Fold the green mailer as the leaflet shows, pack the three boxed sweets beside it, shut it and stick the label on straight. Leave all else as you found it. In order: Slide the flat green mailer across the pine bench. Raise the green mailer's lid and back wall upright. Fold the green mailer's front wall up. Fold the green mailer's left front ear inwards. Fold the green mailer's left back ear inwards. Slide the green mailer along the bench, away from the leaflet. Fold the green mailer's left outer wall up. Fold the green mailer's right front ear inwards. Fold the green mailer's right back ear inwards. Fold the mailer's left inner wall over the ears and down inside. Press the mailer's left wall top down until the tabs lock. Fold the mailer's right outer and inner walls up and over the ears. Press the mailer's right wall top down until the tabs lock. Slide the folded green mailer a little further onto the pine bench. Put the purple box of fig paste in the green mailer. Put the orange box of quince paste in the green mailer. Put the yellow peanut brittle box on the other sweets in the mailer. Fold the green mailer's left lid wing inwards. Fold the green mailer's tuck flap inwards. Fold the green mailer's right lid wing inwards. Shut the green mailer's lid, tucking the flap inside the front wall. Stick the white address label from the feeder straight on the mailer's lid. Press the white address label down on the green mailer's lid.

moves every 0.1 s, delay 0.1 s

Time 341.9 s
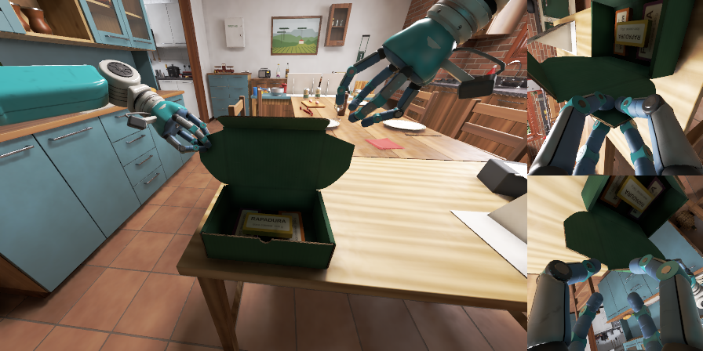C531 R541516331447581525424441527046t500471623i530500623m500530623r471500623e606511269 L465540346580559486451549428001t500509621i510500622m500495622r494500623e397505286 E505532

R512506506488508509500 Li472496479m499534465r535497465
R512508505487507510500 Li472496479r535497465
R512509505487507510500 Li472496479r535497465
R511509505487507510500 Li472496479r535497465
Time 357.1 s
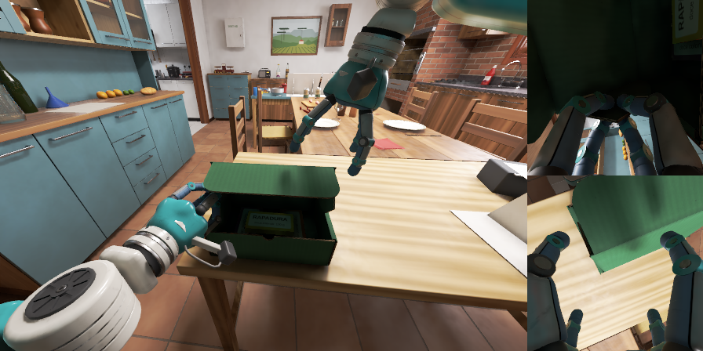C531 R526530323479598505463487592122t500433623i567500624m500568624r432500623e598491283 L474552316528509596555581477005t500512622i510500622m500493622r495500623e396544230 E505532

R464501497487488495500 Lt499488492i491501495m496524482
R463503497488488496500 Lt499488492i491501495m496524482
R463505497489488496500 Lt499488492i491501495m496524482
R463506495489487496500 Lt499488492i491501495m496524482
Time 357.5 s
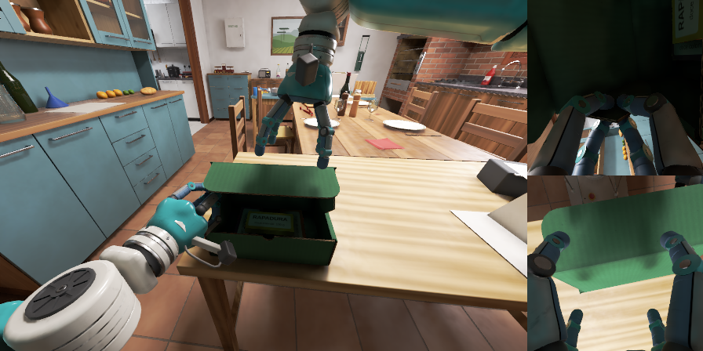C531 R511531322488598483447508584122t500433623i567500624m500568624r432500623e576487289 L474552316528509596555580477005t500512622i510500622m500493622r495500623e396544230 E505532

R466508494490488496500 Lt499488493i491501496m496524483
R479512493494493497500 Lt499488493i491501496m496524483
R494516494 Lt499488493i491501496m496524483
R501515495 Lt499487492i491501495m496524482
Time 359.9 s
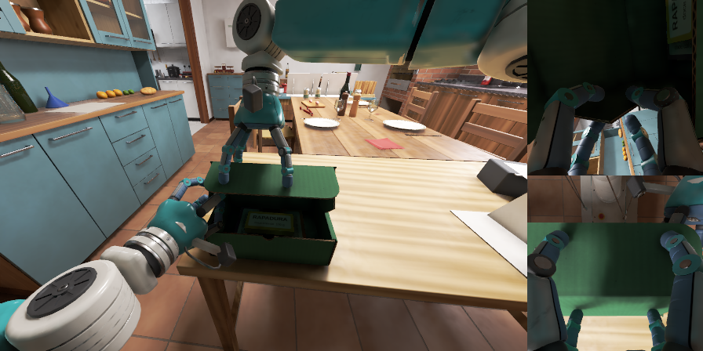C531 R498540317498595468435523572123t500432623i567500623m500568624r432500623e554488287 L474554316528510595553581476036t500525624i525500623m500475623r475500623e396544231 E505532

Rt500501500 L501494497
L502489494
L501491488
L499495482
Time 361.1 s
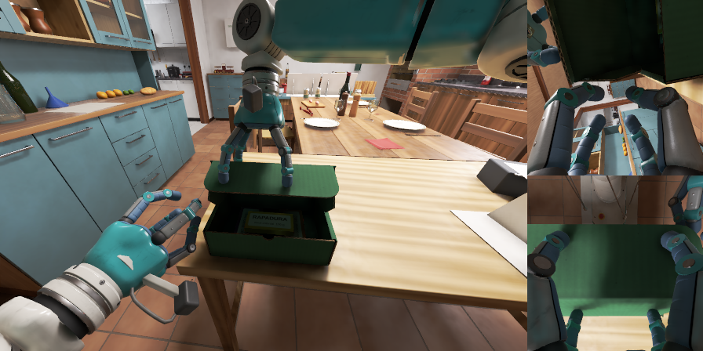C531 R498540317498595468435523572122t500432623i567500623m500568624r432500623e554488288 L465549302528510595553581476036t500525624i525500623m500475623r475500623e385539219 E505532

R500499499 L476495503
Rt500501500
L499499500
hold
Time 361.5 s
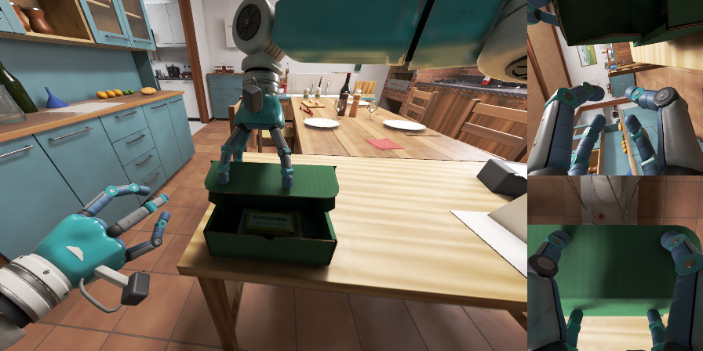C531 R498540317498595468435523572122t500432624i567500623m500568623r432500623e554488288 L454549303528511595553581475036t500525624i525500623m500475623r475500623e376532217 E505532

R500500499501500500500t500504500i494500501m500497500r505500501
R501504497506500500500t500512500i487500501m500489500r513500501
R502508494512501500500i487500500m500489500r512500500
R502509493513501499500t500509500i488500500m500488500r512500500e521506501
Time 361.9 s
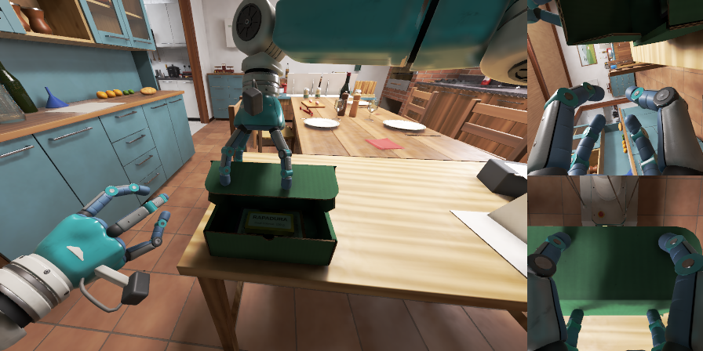C531 R498541317498596471435520573116t500436623i563500623m500566623r435500623e556489288 L454549303528510595553581476036t500525624i525500623m500475623r475500623e377532217 E505532

R500508494512500499500t500506500i488500500m500488500r512500500
R499507496511500499500t500505500i487500500m500488500r513500500
R500507497510500499500t500502500i500500501m500488500r513500500
R500507498510500499500t500492500i503500500m500488500r513500501
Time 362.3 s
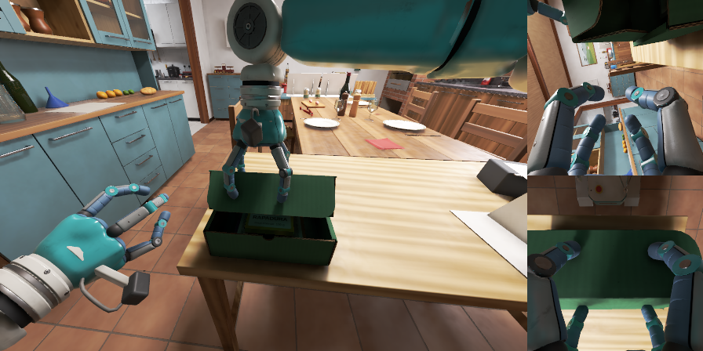C531 R498545315499600491436506576096t500446623i552500623m500555623r445500623e563491288 L454549303528510595553581476036t500525624i525500623m500475623r475500623e377532217 E505532

R501507499510501499500t500499500i493500500m500495500r506500501
R500507499509501499500t500504500i486500499m500496500r505500500
R500507500508500499500t500510500i483500499m500493500r508500500
R501507501508500499500t500508500i484500500m500492500r510500500
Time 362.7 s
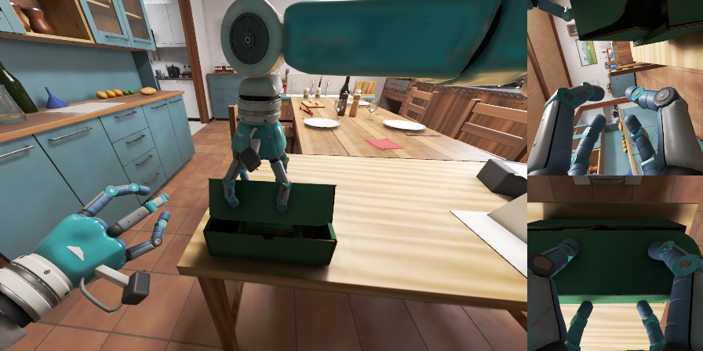C531 R498547315500600506436496576089t500444624i552500623m500547623r452500623e566492288 L454549303528510595553581476036t500525624i525500623m500475623r475500623e377532217 E505532

R501507501507501499500t500506500i486500500m500491500r510500500
R501507502506501499500t500505499i487500499m500492499r510500499
R502507502506501499500
R502507500508501499500t500502500
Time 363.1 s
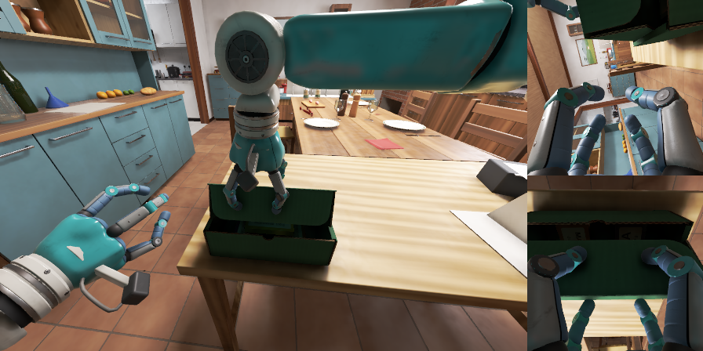C531 R498550315501599517435487575075t500453623i545500623m500542623r457500623e567493288 L454549303528510595553581476036t500525624i525500623m500475623r475500623e377532217 E505532

R502507497510501499500i489500499m500496500
R502507496511500498500m500496500
R502506496511500498500i490500499m500497500
R501506496509501499500r504500500
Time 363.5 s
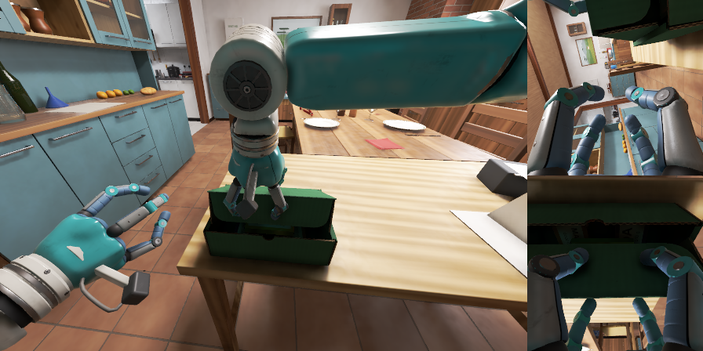C531 R498552314502595531435477573071t500455623i543500623m500539622r460500623e568495287 L454549303528510595553581476036t500525624i525500623m500475623r475500623e377532217 E505532

R501507497506501499500
R501507497505501499500
R501507497504501499500
hold
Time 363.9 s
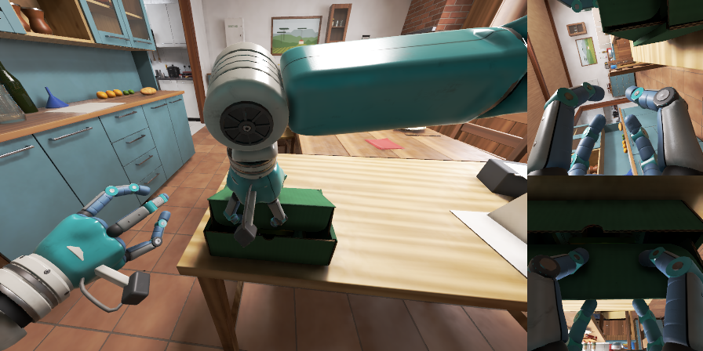C531 R497555313503590543435469569070t500455623i542500623m500539623r460500623e567497286 L454549303528510595553581476036t500525624i525500623m500475623r475500623e377532217 E505532

R502502499
hold
R500499500500500500500
hold
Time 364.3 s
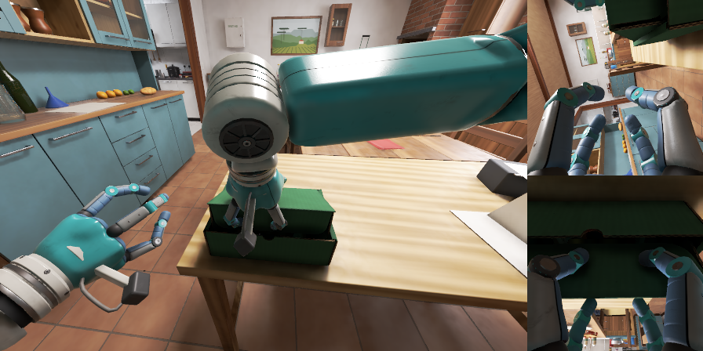C531 R498556312503590544435468569071t500455623i542500623m500539623r460500623e567497286 L454549303528510595553581476036t500525624i525500623m500475623r475500623e377532217 E505532

hold
hold
hold
R502500500
R503501501499501499500
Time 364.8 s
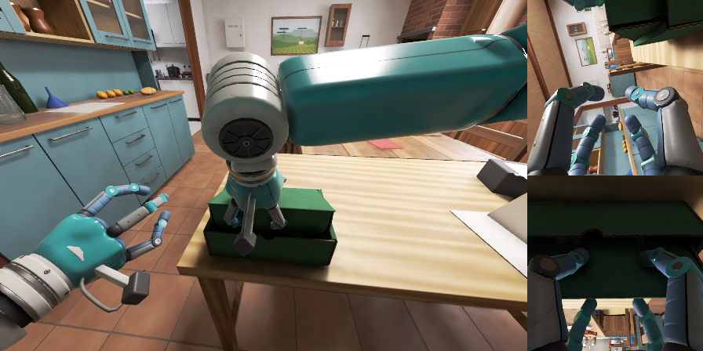C531 R497556312503590544435468569071t500455623i541500623m500539623r460500623e567497286 L454549303528510595553581476036t500525624i525500623m500475623r475500623e377532217 E505532

hold
hold
R501502497494501500500
R501503493489501501500t500498500i497500500m500501500r499500500
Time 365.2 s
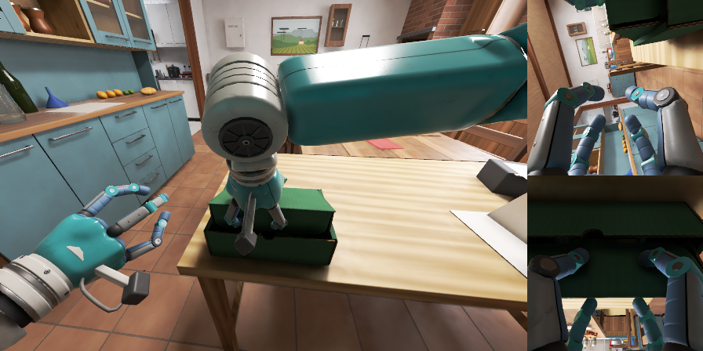C531 R498556312504591541435471570071t500455623i541500623m500539623r460500623e567497286 L454549303528510595553581476036t500525624i525500623m500475623r475500623e377532217 E505532

R500506490489501501500t500494500i506500501m500508501r492500501
R500507490492500501500t500492500i512500500m500513500r488500500
R499509489i512500500m500512500r488500500
R499511490500501500500i508500500m500510500r490500500
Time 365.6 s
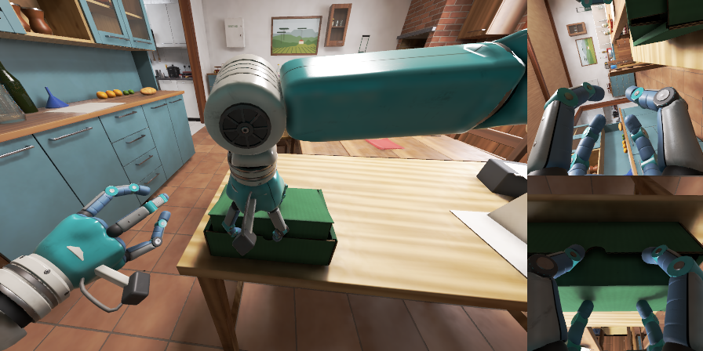C531 R498559308503595530435478573089t500448623i550500624m500550623r449500623e568500285 L454549303528510595553581476036t500525624i525500623m500475623r475500623e377532217 E505532

R500512490502501500500m500507500r494500500
R499511491503500500500
R499510492504500500500
R499509493504500500500m500499500r502500500
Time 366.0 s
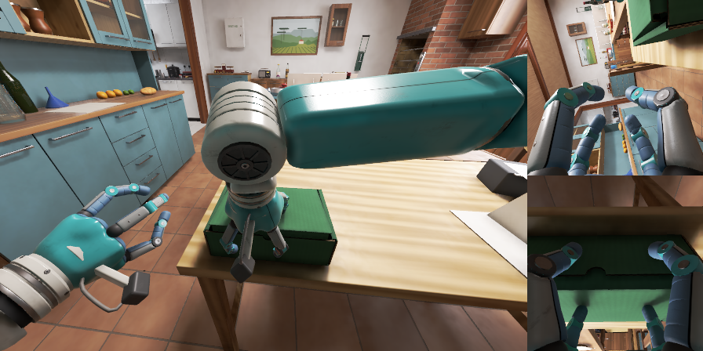C531 R497563305503594534436476573098t500447623i554500624m500558623r441500623e567502284 L454549303528510595553581476036t500525624i525500623m500475623r475500623e377532217 E505532

R499507496503500500500m500498500r504500500
R500506497502500499500m500497500r505500500
R500504498m500496500r506500500
R500501499500500500500m500495501r507500501
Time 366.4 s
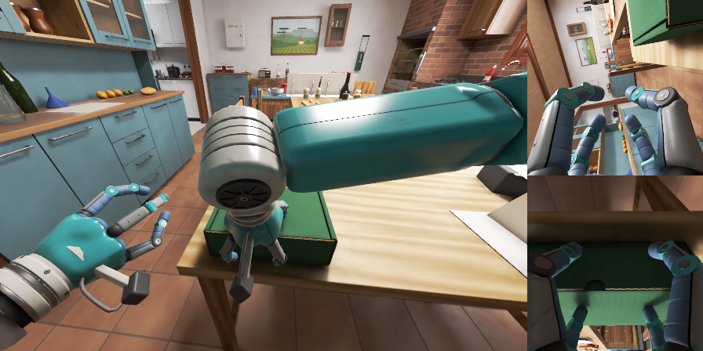C531 R497566304504592539436473571098t500447623i554500624m500558623r442500622e566504283 L454549303528510595553581476036t500525624i525500623m500475623r475500623e377532217 E505532

R500495499m500494501
R500487498r507500501
R499473495r503500501
R499464492m500500499r499500500e501482508
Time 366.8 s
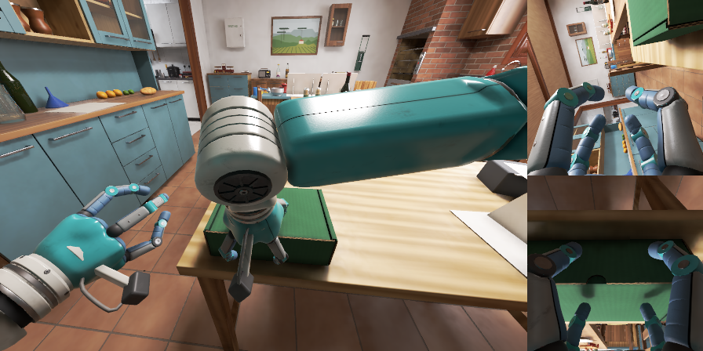C531 R497563303504592539436473571093t500447623i554500624m500553624r448500623e567503284 L454549303528510595553581476036t500525624i525500623m500475623r475500623e377532217 E505532

R500474493m500501500
hold
Rm500501500
hold
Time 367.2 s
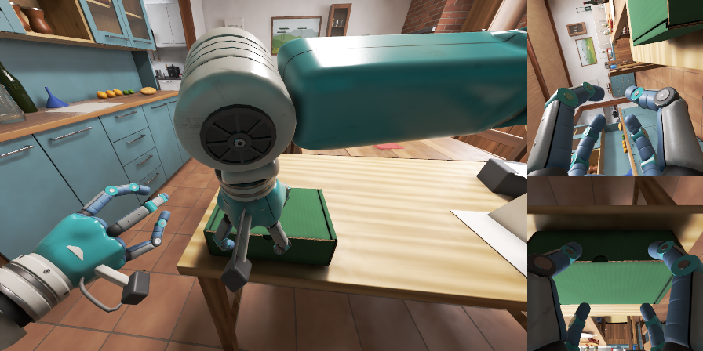C531 R497554301504592539436473571094t500447623i554500624m500554623r447500623e567498286 L454548303528510595553581476036t500525624i525500623m500475623r475500623e377532217 E505532

R502497500 L499497502500501501500
R518487500501498500500 L493491512498504506500
R536476501501496501500 L487484523496507512500
R544472502501495502500 L485481527495508515500
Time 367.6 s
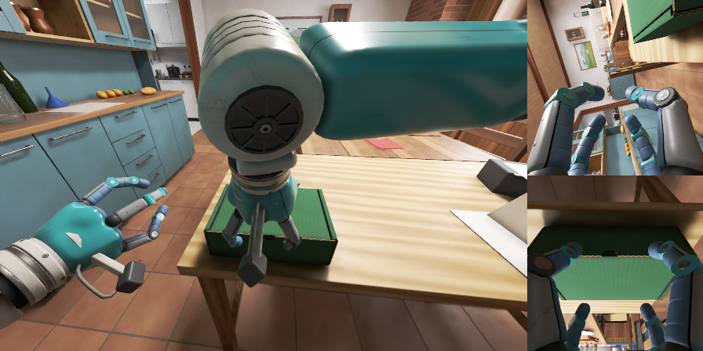C531 R503551301503592539434472570094t500447623i554500624m500554623r447500623e571497286 L451546307531514594547584472036t500525624i525500623m500475623r475500623e374529221 E505532

R544471502501496501500 L484481525495509515500
R543471501501496501500 L483481522495509515500
R543471501502496501500 L484481520495509515500e480444535
R545472501501496501500 L485481518495508515500
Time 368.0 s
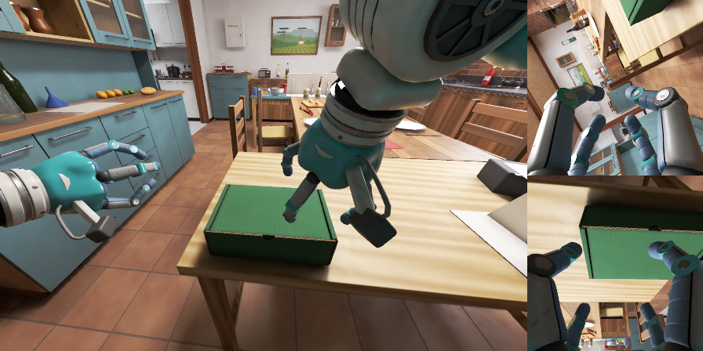C531 R522538302498591541430469565094t500447623i554500624m500554623r447500623e593489285 L444539318538529588522589461036t500525624i525500623m500475623r475500623e362510237 E505532

R544472501501496501500e548474480 L485481515495508515500
R543472501501496501500 L485482512495509515500
R543471501501496501500 L485482510495509515500
R544471501501495501500 L486482508494508515500
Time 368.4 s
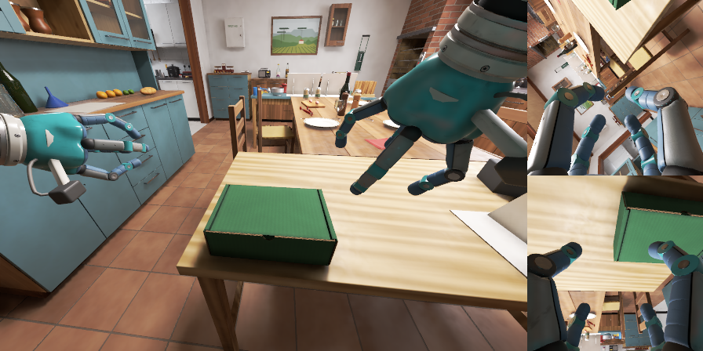C531 R541526303493590542427467560094t500447623i554500624m500554623r447500623e614479276 L438532324541545580496588453036t500525624i525500623m500475623r475500623e357486248 E505532

R544471501501495501500 L486481506494508515500
R544471501501496501500 L487481503495509515500
R543471501502496501500 L488481501495509515500
R543472501502496501500 L489481499494509514500
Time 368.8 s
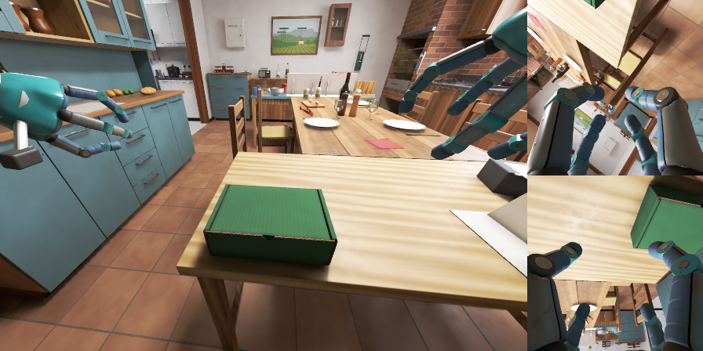C531 R563512304488589543423464553094t500447623i554500624m500554623r447500623e636465253 L431523327538562569467579448036t500525624i525500623m500475623r475500623e357463250 E505532

R544472501501496501500 L490481497494510514500
R544471501501496501500 L492480495495510514500
R540473501501496501500 L494479493495510514500
R525483501 L497479491495511514500
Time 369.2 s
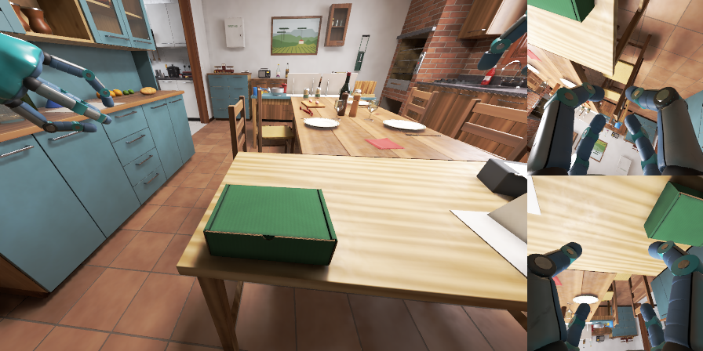C531 R580501305484588544421462549094t500447623i554500624m500554623r447500623e642457237 L427516325534573560447567448036t500525624i525500623m500475623r475500623e357455248 E505532

R508494500500499500500 L499478490495512514500
R500499500 L500477489495512513500
L503476488496512513500
L506474487496513512500
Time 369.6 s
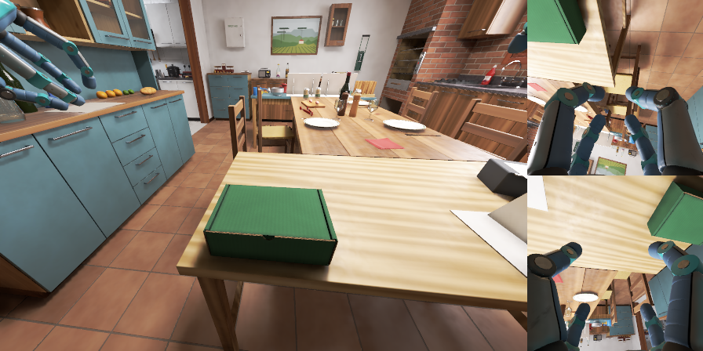C531 R584499305483588544421461547094t500447623i554500624m500554623r447500623e644454231 L427505320526584547424548457036t500525624i525500623m500475623r475500623e359449248 E505532

L508476487496513511500
L505485492498508507500
L502494497
hold
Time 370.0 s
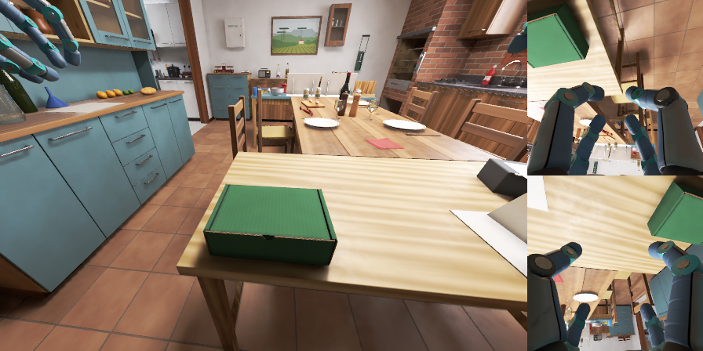C531 R584499305483588544421461547094t500447623i554500624m500554623r447500623e643454231 L429499317523588541414538465036t500525624i525500623m500475623r475500623e360448250 E505532

hold
hold
hold
B498500496
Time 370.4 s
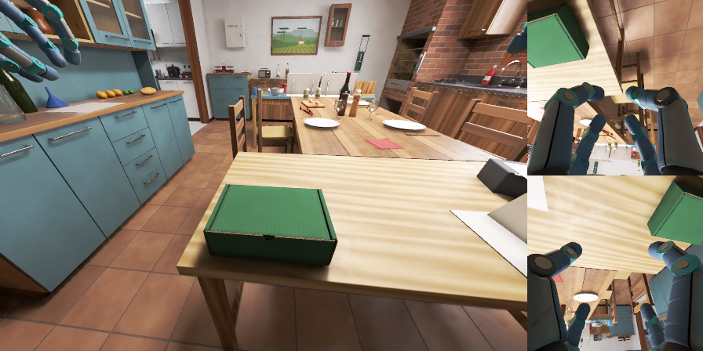C531 R584499305483588544421462547094t500447623i554500624m500554623r447500623e644454231 L429499317523588541414538465036t500525624i525500623m500475623r475500623e360448250 E505532

B492500485
B484500469
R501497495 B477500454
L500497497 B471499440
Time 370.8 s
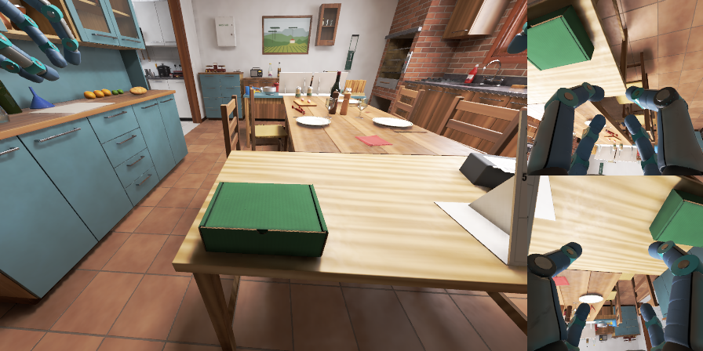C531 R584499305483588544421462547094t500447623i554500624m500554623r447500623e643454234 L429499316523588541415538465036t500525624i525500623m500475623r475500623e360448249 E505532

L501499500 B467499429
R501500500 B465498419
L501499500 B465498416
B467496416
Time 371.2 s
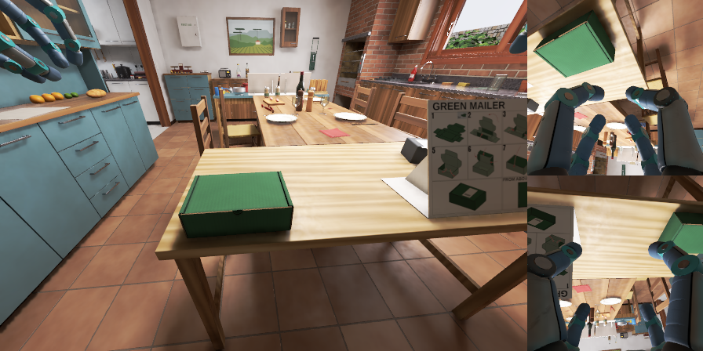C531 R584499305483588544421461547094t500447623i554500624m500554623r447500623e643454235 L430499317523588541414538465036t500525624i525500623m500475623r475500623e359448250 E505532

B472495420
B479494428
B487494444
R499499502 B495493464
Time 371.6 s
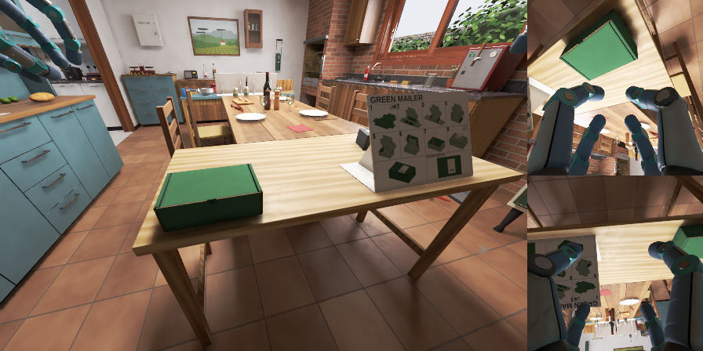C531 R584499305483588544421461547094t500447623i554500624m500554623r447500623e643454233 L430499317523588541415538465036t500525624i525500623m500475623r475500623e359448249 E505532

hold
R499499502 L499500501
R498499500 L498499498
hold
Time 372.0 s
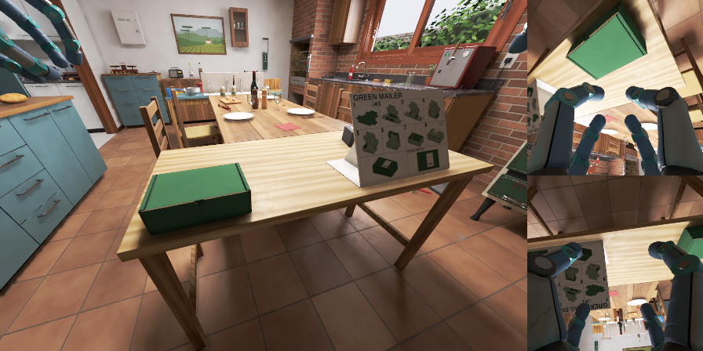C531 R584499305483588544421462547094t500447623i554500624m500554623r447500623e644454230 L429499317523588541415538465036t500525624i525500623m500475623r475500623e360448250 E505532

R500498498
hold
hold
hold
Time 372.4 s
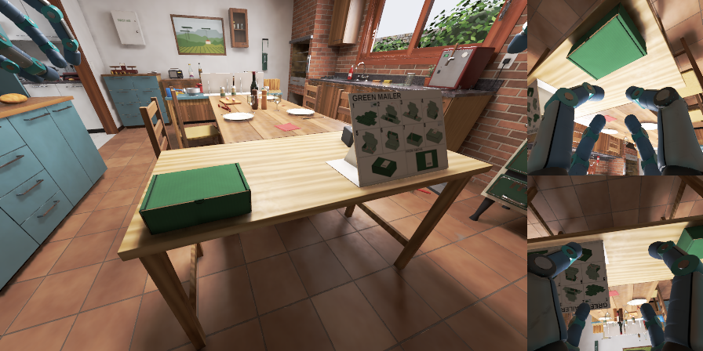C531 R584499305483588544421462547094t500447623i554500624m500554623r447500623e643454231 L429499317523588541415538465036t500525624i525500623m500475623r475500623e360448250 E505532

B500500500
B502500498
B508500491
B514500484
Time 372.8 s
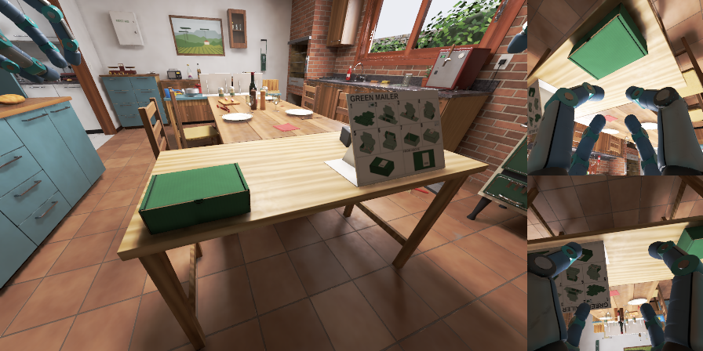C531 R584499305483588544421461547094t500447623i554500624m500554623r447500623e644454231 L429499317523588541415539465036t500525624i525500623m500475623r475500623e360448251 E505532

B519500478
B524500471
R500499499 L500499500 B529499465
L501499501 B533498459
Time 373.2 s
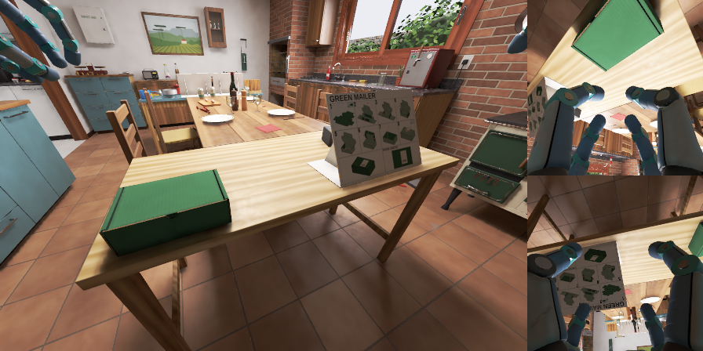C531 R584499305483588544421462547094t500447623i554500624m500554623r447500623e643454232 L429499317523588541415538465036t500525624i525500623m500475623r475500623e359448247 E505532

B537497451
R501499500 B541496445
B546494442
L501499501 B548493441
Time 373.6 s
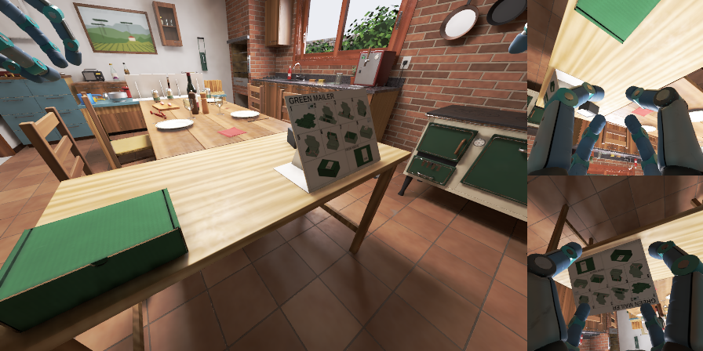C531 R584499305483588544421461547094t500447623i554500624m500554623r447500623e644454231 L429499317523588541415539465036t500525624i525500623m500475623r475500623e360448251 E505532

B550492440
B552491439
B553489440
B553488440
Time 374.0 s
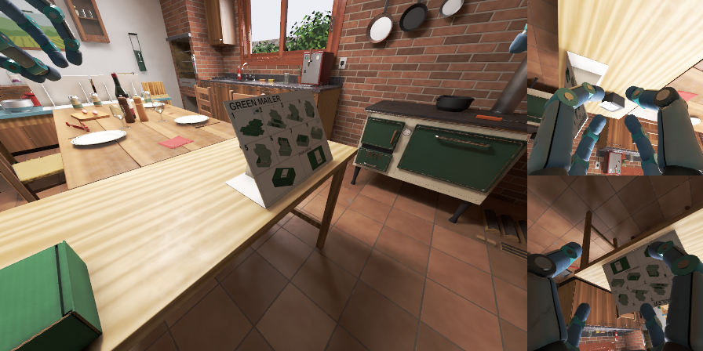C531 R584499305483588544421462547094t500447623i554500624m500554623r447500623e644454230 L429499317523588541415538465036t500525624i525500623m500475623r475500623e360448251 E505532

B553486440
L501499499 B551485442
B549483446
B546482451
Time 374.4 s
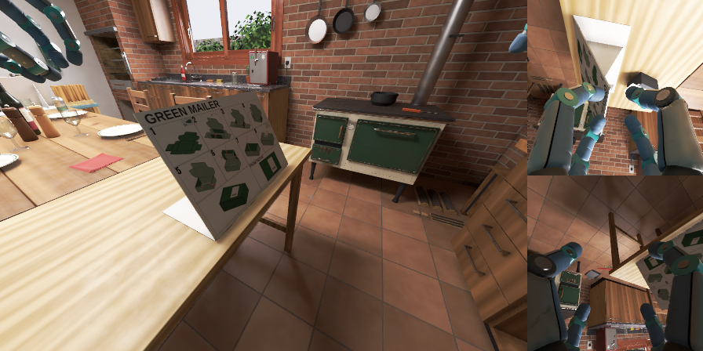C531 R584499305483588544421462547094t500447623i554500624m500554623r447500623e643454232 L430499317523588541415538465036t500525624i525500623m500475623r475500623e359448244 E505532

B543481455
B539479461
B534478469
B528477476
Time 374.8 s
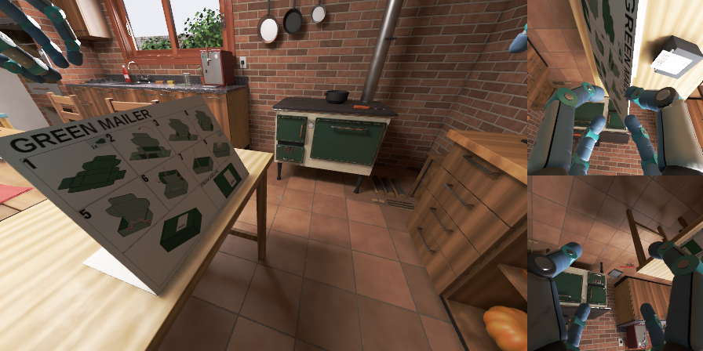C531 R584499305483588544421462547094t500447623i554500624m500554623r447500623e643454231 L430499317523588541415538465036t500525624i525500623m500475623r475500623e359448246 E505532

L499498498 B523475484
B517474492
R500499500 B511473500
B505472509
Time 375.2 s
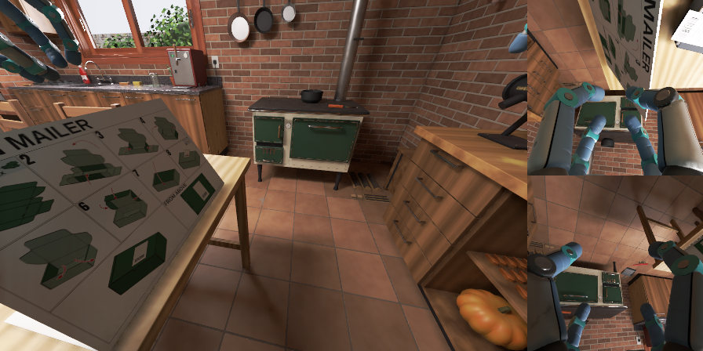C531 R584499305483588544421462547094t500447623i554500624m500554623r447500623e643454230 L429499317523588541415538465036t500525624i525500623m500475623r475500623e360448248 E505532

hold
L499498496
R499498498
hold
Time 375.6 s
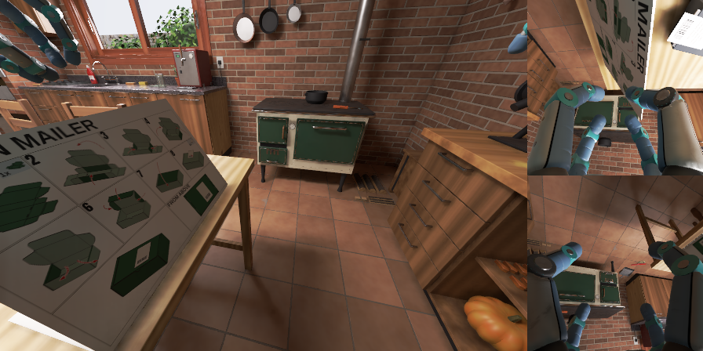C531 R584499305483588544421462547094t500447623i554500624m500554623r447500623e644454231 L429499316523588541415538465036t500525624i525500623m500475623r475500623e360448250 E505532

L501499501
hold
hold
hold
